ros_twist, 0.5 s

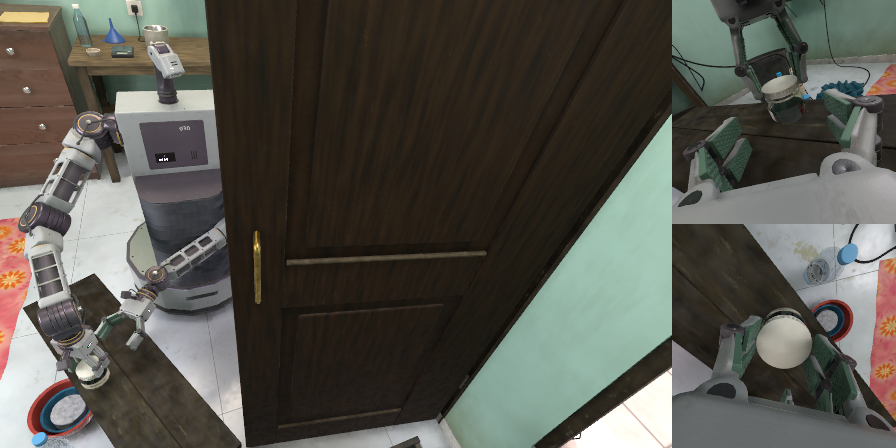R 707 -329 482, 0 0 -100, -50 -87 0, 66. L 630 -268 458, 77 -59 -23, -61 -79 -1, 100. Camera 1437 15 1562, -68 36 -64, 37 92 12

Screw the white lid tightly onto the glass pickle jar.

right_twist: {linear: {x: 0.001, y: 0.001, z: -0.002}, angular: {x: 0.00, y: 0.00, z: 0.00}}
right_gripper: {position: 0.052}
left_twist: {linear: {x: 0.000, y: 0.000, z: 0.000}, angular: {x: 0.00, y: 0.00, z: 0.00}}
left_gripper: {position: 0.100}
